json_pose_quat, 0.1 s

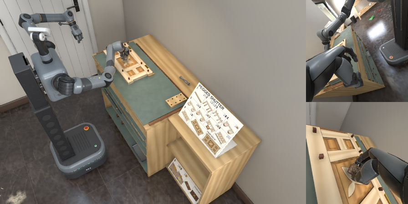R 661 159 905, 1 0 -100, 79 61 0, 24, tips 16 27 123, 25 68 125, 6 68 125, -13 42 57. L 368 452 1004, 0 0 -100, -17 99 0, 20, tips 17 -21 107, 26 -72 109, 6 -44 75, -13 -40 67. Base. Camera -17 -1422 2294, 34 55 -76, 85 -52 0
{"right": {"position": [0.661, 0.159, 0.905], "rotation": [0.003, 0.441, 0.898, 0.000], "gripper": 0.024, "thumb": [0.016, 0.027, 0.123], "index": [0.025, 0.068, 0.125], "middle": [0.006, 0.068, 0.125], "ring": [-0.013, 0.042, 0.057]}, "left": {"position": [0.368, 0.452, 1.004], "rotation": [0.001, -0.086, 0.996, -0.002], "gripper": 0.020, "thumb": [0.017, -0.021, 0.107], "index": [0.026, -0.072, 0.109], "middle": [0.006, -0.044, 0.075], "ring": [-0.013, -0.040, 0.067]}, "base": [0.000, 0.000, 0.000]}

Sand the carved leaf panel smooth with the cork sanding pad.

{"right": {"position": [0.654, 0.167, 0.894], "rotation": [-0.001, 0.440, 0.898, 0.001], "gripper": 0.009, "thumb": [0.019, 0.053, 0.114], "index": [0.024, 0.054, 0.121], "middle": [0.006, 0.054, 0.120], "ring": [-0.013, 0.041, 0.057]}, "left": {"index": [0.026, -0.071, 0.109], "middle": [0.006, -0.043, 0.074], "ring": [-0.013, -0.041, 0.067]}, "base": [0.000, 0.000, 0.001]}
